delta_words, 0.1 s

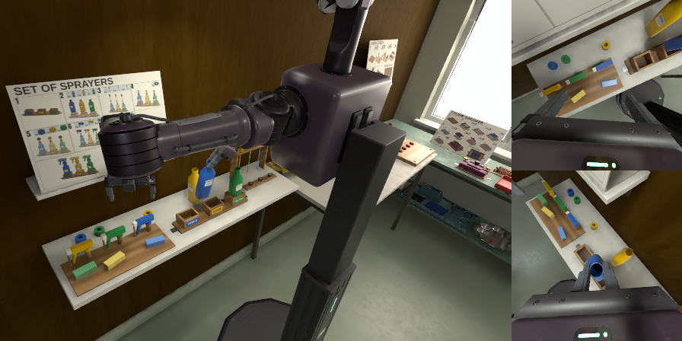R -92 629 1010, -54 84 -7, -21 -5 98, 22. L -309 641 784, -7 97 25, 97 0 26, 110. Base. Camera 1691, 7 53 84, 99 -13 0

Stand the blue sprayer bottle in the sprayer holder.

R left 22 down 9 near 42 ccw 1 tipleft 1 close 22 L right 0 B500500500
